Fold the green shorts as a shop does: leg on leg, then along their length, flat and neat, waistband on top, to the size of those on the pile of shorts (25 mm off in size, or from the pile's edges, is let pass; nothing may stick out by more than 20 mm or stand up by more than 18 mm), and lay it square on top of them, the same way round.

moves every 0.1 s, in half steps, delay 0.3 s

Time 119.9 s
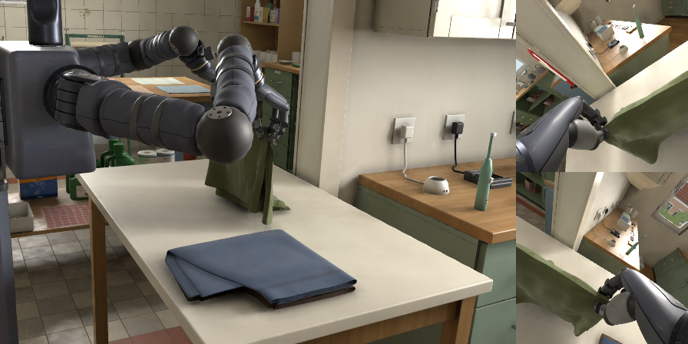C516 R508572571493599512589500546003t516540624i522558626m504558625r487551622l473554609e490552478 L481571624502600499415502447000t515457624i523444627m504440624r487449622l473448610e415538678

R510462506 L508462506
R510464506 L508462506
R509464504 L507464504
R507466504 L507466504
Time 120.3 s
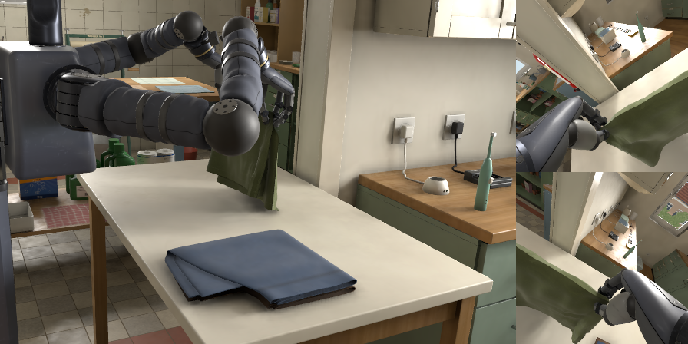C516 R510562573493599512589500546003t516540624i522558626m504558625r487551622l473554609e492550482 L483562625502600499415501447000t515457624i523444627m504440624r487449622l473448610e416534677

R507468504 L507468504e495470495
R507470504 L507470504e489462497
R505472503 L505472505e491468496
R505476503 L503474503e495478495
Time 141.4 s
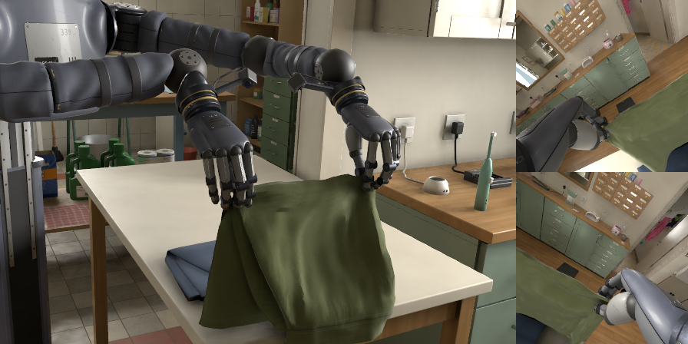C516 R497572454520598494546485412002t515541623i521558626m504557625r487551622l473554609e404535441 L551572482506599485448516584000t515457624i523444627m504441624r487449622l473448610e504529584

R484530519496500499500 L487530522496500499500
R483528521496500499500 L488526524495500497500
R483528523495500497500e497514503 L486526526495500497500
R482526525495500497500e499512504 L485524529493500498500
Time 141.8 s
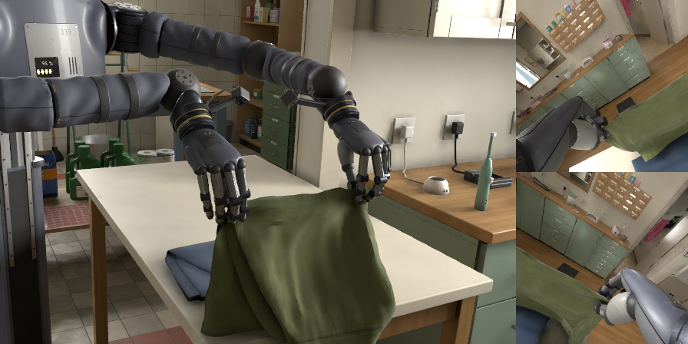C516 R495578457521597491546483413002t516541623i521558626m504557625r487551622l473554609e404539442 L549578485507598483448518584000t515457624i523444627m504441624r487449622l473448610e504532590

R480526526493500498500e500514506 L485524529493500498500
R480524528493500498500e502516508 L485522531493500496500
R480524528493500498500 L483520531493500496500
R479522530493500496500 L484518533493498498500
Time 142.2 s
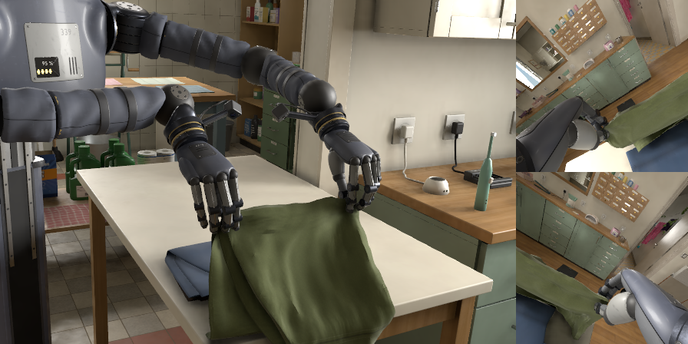C516 R493585462523597488545478414002t516541623i521558626m504557625r487551622l473554609e404542443 L546585491509597478449523583000t515457624i523444627m504441624r487449622l473448610e503536597

R479520530493500496500 L484516533493498496500
R479518528493500498500 L481516532493500496500
R479518528493500498500 L483516531493500496500
R480516528493500496500 L485514531493500498500
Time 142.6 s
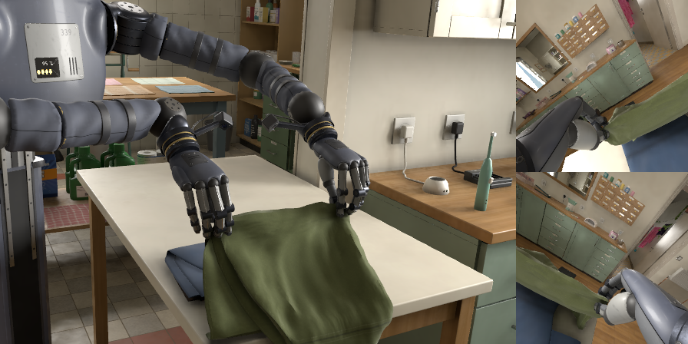C516 R489589469526595482545472415002t516541623i521558626m504557625r487551622l473554609e405546445 L543589497512596473449529581000t515457624i523444627m504441624r487449622l473448610e502539606

R480514528493500498500 L485512531493500498500
R480512526493500498500e510506514 L485510529493500496500
R481512524493500498500 L485510529493500496500
R483510523493500498500 L486508526493500498500
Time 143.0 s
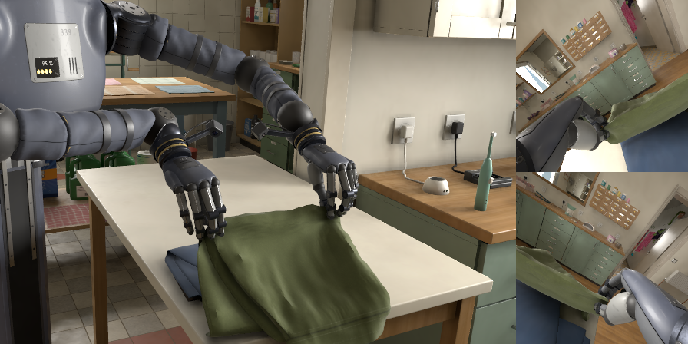C516 R486593475529593477544466417002t516541623i521558626m504557625r487551622l473554609e406549448 L539593503515594468450535579000t515457624i523444627m504441624r487449622l473448610e499543615

R485508521495502497500 L487506522493500498500
R489504511 L493504514
hold
hold
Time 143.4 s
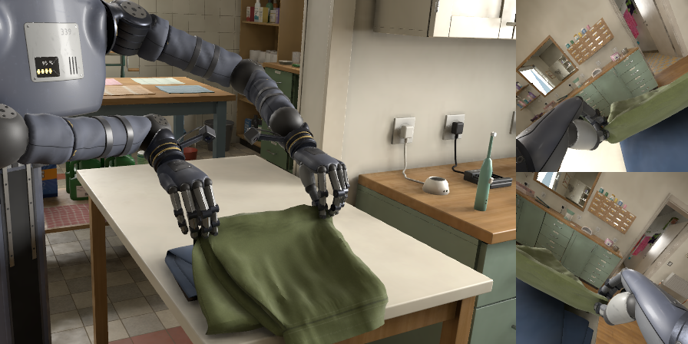C516 R483595480531591473543461418002t516541623i521558626m504557625r487551622l473554609e408551451 L537594508518592464451540578000t515457624i523444627m504441624r487449622l473448610e496546622

hold
R496502499
R496502499499500502500
hold
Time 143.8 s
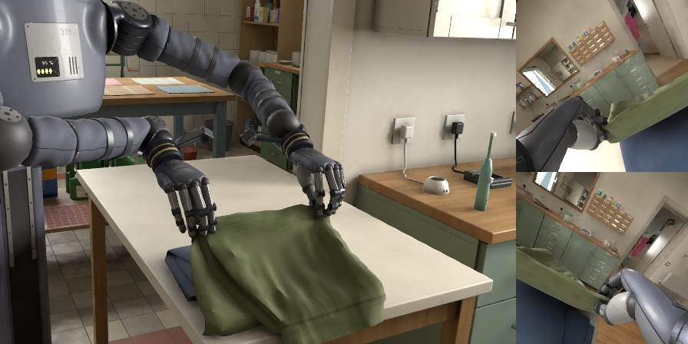C516 R482595482532590471542459419002t516541623i521558626m504557625r487551622l473554609e408552452 L536595511518591462452542577000t515457624i523444627m504441624r487449622l473448610e495547624

hold
R493502504 L497498505
R490504511499498502500 L494498510
R487504514497498503500 L493498514498498499500
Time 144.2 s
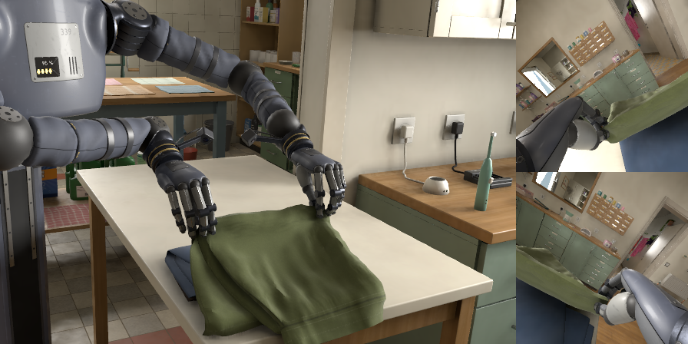C516 R482595482532590471542459419002t516541623i521558626m504557625r487551622l473554609e408552452 L536595511518591462452542577000t515457624i523444627m504441624r487449622l473448610e495547624

R487502514496500501500 L491498515
R488500516496500499500 L492498517496500499500
R486502516 L491498519496500499500
R484502519496500499500 L489498520495500497500
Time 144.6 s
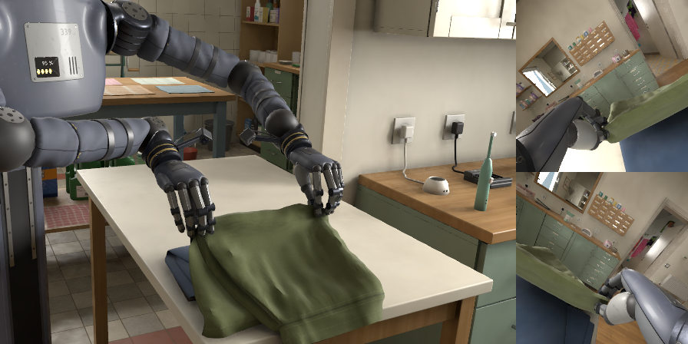C516 R481596484532590470543458420002t516541623i521558626m504557625r487551622l473554609e409553453 L535595512519590461452543576000t515457624i523444627m504441624r487449622l473448610e494547626

R484502519496500499500e509500510 L489500521495500497500
R485502521496500499500e517486510 L489500521495500497500
R486502524496500499500e532466512 L489498521495500497500
R489502536498496499500e562416523 L488498524495498497500
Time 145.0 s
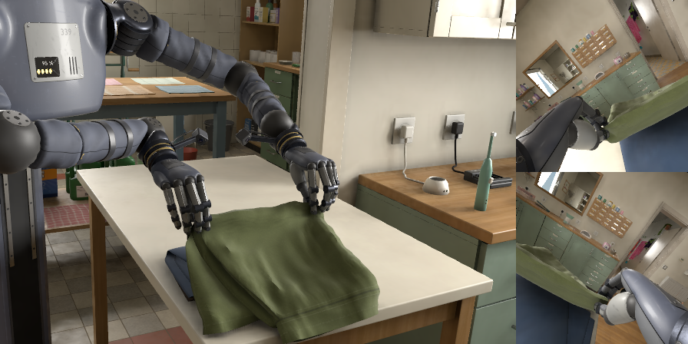C516 R479596487533589467542455421002t516541623i521558626m504557625r487551622l473554609e410554455 L533595516520589459452546575000t515457624i523444627m504441624r487449622l473448610e491548630

R486502524495500497500e581370539 L488500524493500498500
R482500511493504498500e558404540 L487502522493500498500
R484502510494504500500e527466530 L487504522495500497500
R484510517496500499500e521486532 L487508520495500497500
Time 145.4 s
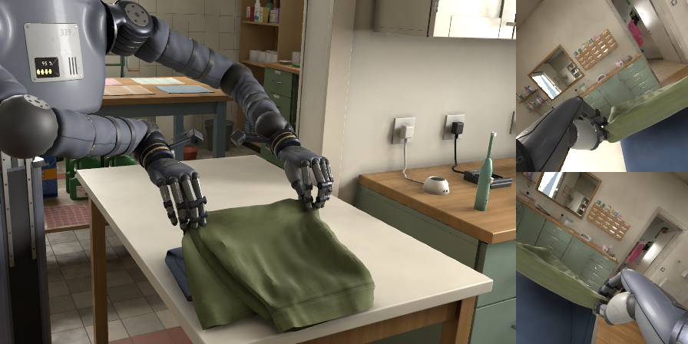C516 R477596492534587465542453423002t516541623i521558626m504557625r487551622l473554609e418545459 L531595519522587456454549574000t515457624i523444627m504441624r487449622l473448610e488550635

R486512516495500497500e525480539 L489510520493500498500
R486514518494500500500e523482539 L491514519493500498500
R489514520494500500500e518490539 L492514519495498497500
R488516518496502499500e516496537 L494514518495498497500
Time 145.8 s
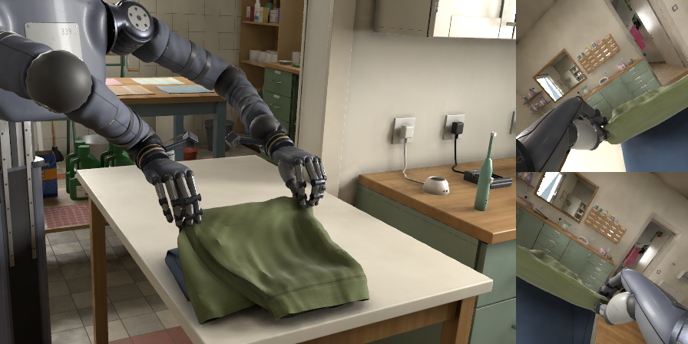C516 R474597496537584461540448425002t516541623i521558626m504557625r487551622l473554609e428532467 L528596524524584452455554571000t515457624i523444627m504441624r487449622l473448610e483552640

R489514513498502499500e513498534 L494512516496500499500
R489512513496500499500e512496530 L493512512496500499500
R490510511e509498527 L495510512
R494508508 L498506509498500499500
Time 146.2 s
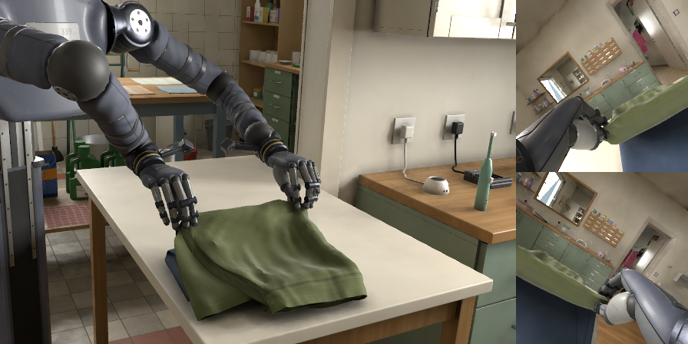C516 R472600500538582457539444427002t516541623i521558626m504557625r487551622l473554609e432529476 L526599528526582448455557569000t515457624i523444627m504441624r487449622l473448610e477557643

R497504503500500500500
hold
hold
hold
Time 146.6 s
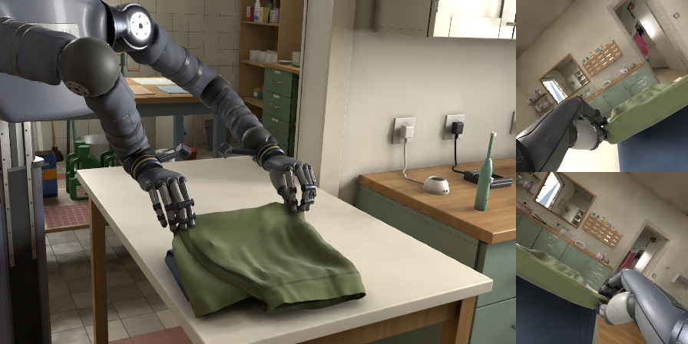C516 R471602502539580455539441429002t516541623i521558626m504557625r487551622l473554609e434528481 L525601530526580447456559568000t515457624i523444627m504441624r487449622l473448610e473559645

hold
hold
R495506503502502501500 L501504502499498498500
R494510508505502503500 L501512504
R494514508505502503500 L500516506498498499500
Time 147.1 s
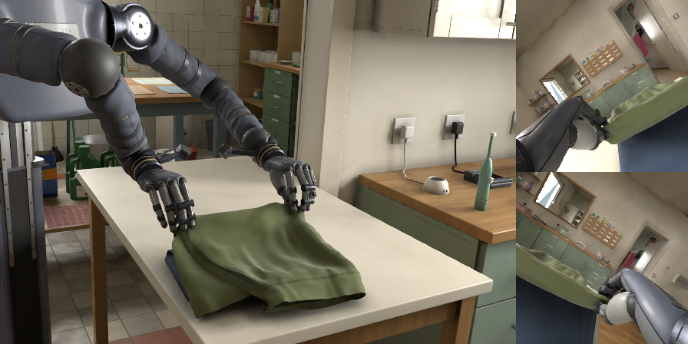C516 R471602502540580455538441429002t516541623i521558626m504557625r487551622l473554609e434528481 L525601530526580446457560568000t515457624i523444627m504441624r487449622l473448610e473560645

R496518507505502503500e494524491 L498516507496500499500
R494520510505500503500e491532490 L498518509496500499500
R494520510505500503500e492528492 L499518511
R492520510505500503500e490530494 L497518511497498497500
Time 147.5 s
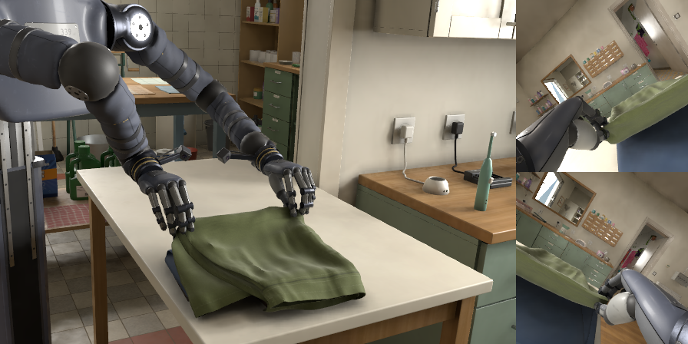C516 R471604503539581457538443427002t516541623i521558626m504557625r487551622l473554609e434530482 L524604531527579445457561566000t515457624i523444627m504441624r487449622l473448610e471562645

R493520512505500503500e490530494 L497520511
R493520512505500503500e493524496 L497520513498500499500
R493518512505500503500e493524498 L497516513496500499500
R493516512505500503500e493522498 L495514514
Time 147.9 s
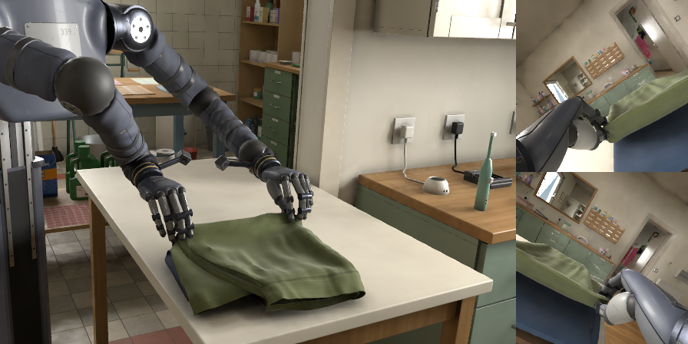C516 R470608505537583459539446425002t516541623i521558626m504557625r487551622l473554609e432535480 L524608533529577444457563565000t515457624i523444627m504441624r487449622l473448610e466567645

R491514513505500503500 L493512514498498499500
R490512515505500503500 L493510514498500499500
R490510515505500503500 L496510516498500499500
R491510515505500503500 L496510516
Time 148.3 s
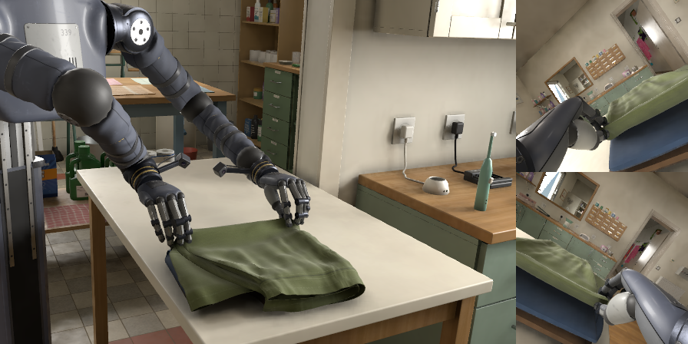C516 R469612508536585461539449424002t516541623i521558626m504557625r487551622l473554609e431540480 L523611536529576442458565564000t515457624i523444627m504441624r487449622l473448610e461571646

R491510515 L493510514498498499500
R491510515503500503500 L495506512
R491508515503500503500 L495504512
R491506515 L495502512
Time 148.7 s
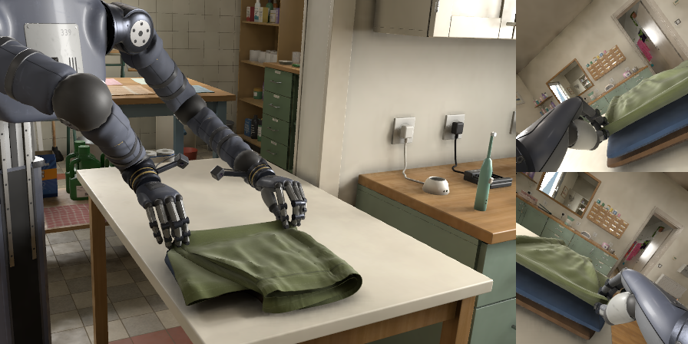C516 R468613510535586463540451423002t516541624i521558626m504557625r487551622l473554609e431542481 L521614539530575441459566563000t515457624i523444627m504441624r487449622l473448610e456573647

R491504513502500501500t501515494e502500508 L495504512498500501500
R490504511e502498508 L495502512
R492504510503500503500e501498504 L496500509
L497500505499500498500
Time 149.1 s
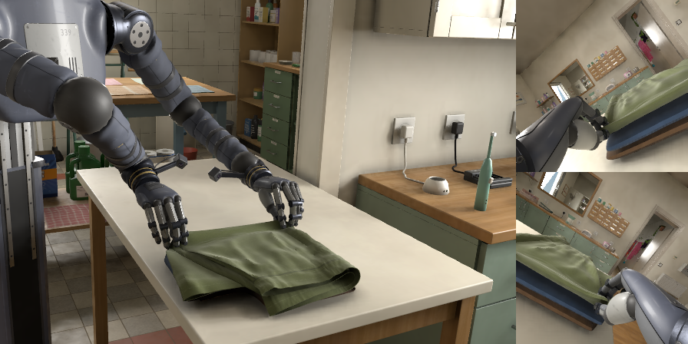C516 R466615513534587464540452422002t516540624i521558626m504557625r487551622l473554609e431544483 L520615541531574440459567562000t515457624i523444627m504441624r487449622l473448610e453574648

hold
R497502503
hold
R497500503
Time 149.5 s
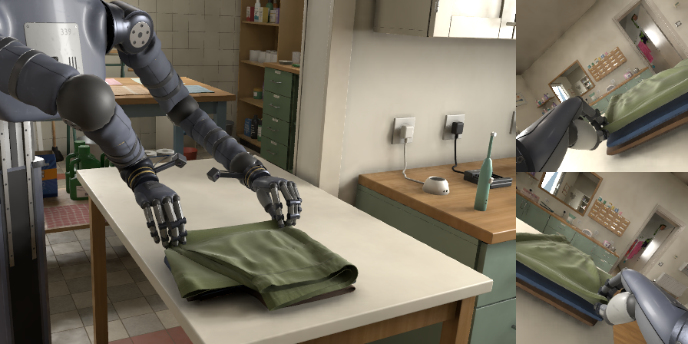C516 R466615514534587465541453422002t516540624i521558626m504557625r487551622l473554609e431543485 L519615543531573439460568561000t515457624i523444627m504441624r487449622l473448610e450574648

R496496501502500501500 L502494499
R498492501504498501500 L503488497499502502500
R499488498 L503482495498502501500
R499484496503500503500 L503480495
R501482496503500503500 L503480495498498501500
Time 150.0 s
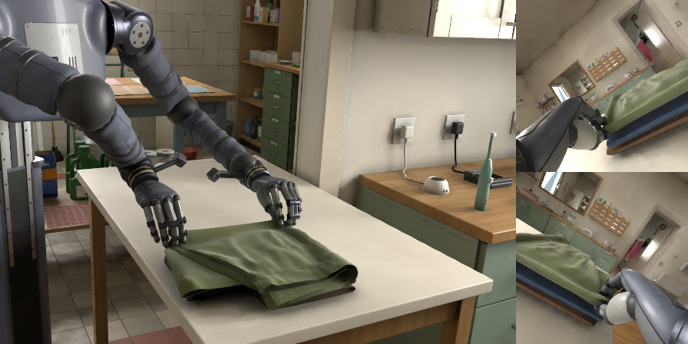C516 R466615514534587465541453422002t516540624i521558626m504557625r487551622l473554609e431543484 L519615543531573439460568561000t515457624i523444627m504441624r487449622l473448610e450574648

R500480494 L504478493
R500478494502500501500 L504478493498500499500
R502478491 L506476490
R504478491502500501500 L506474490496500499500
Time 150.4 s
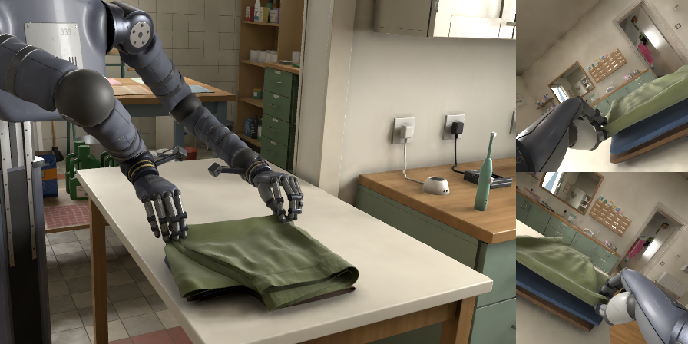C516 R466612514533588467542455421002t516541624i521558626m504557625r487551622l473554609e431540482 L520612542530573439460568561000t515457624i523444627m504441624r487449622l473448610e452572649

R503476489502500501500 L507474488
R503476489502500501500 L507474488498500499500
R505476486 L507472488498500499500
R507476486 L509474485
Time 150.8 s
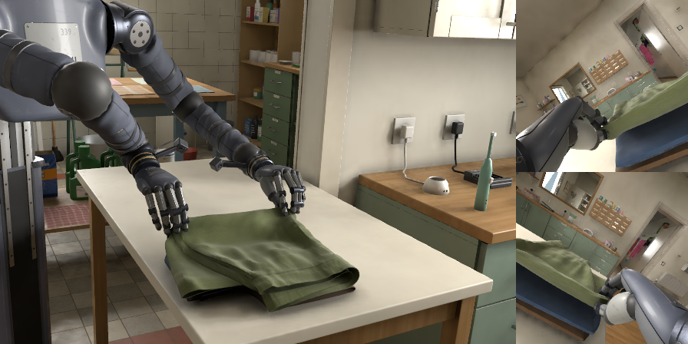C516 R467607512533589468542456421002t516541624i521558626m504557625r487551622l473554609e431537479 L521606540531571437460570560000t515457624i523444627m504441624r487449622l473448610e454571649

R507476486 L509472485498498499500
R506474484 L509472485496498499500
R506476484 L510472483496500499500
R508478483e492490477 L511474480498500499500
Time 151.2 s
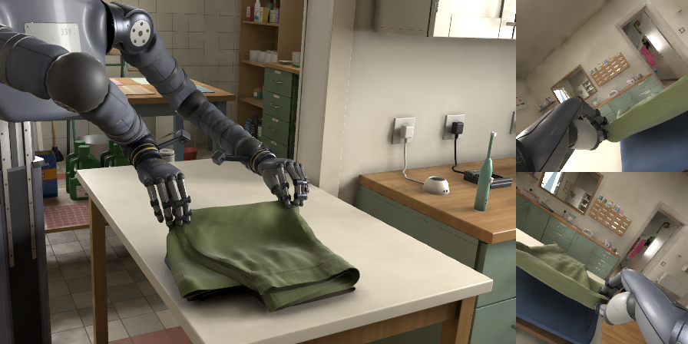C516 R469601509533589469542457420002t516541624i521558626m504557625r487551622l473554609e431533475 L522601537531570436461571559000t515457624i523444627m504441624r487449622l473448610e457570649

R509478481e490496478 L511476480498500499500
R507478480500500500500e490494478 L511478480
R507478480e490492478 L509478481498500499500
R508480481498500499500e491496480 L510478483
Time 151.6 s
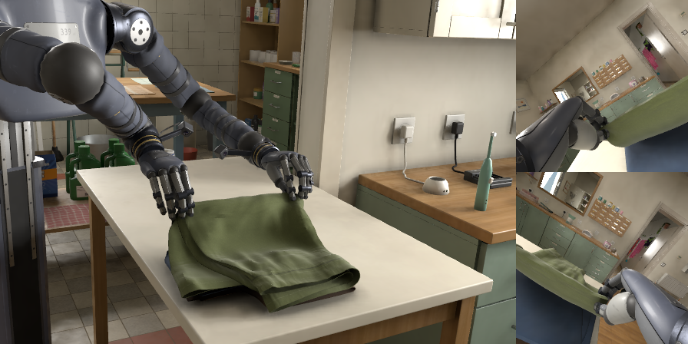C516 R470596506533589469542457420002t516541624i521558626m504557625r487551622l473554609e430529471 L524596534532569435462573557000t515457624i523444627m504441624r487449622l473448610e460569647

R508482481e492498484 L510480483498498499500
R508484483e489502480 L510482483
R508484483498500501500e489504482 L510482483498500499500
R506486484e492498486 L510484485
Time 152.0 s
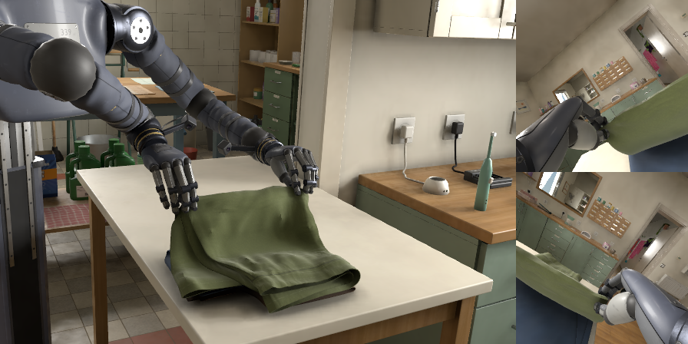C516 R472592502533589468542456421002t516541624i521558626m504557625r487551622l473554609e428528467 L526591530533567434462574556000t515457624i523444627m504441624r487449622l473448610e464568645

R505488486e492498486 L509488487498500501500
R504492491499500498500e493504489 L506492492
Re497504497
R498500499
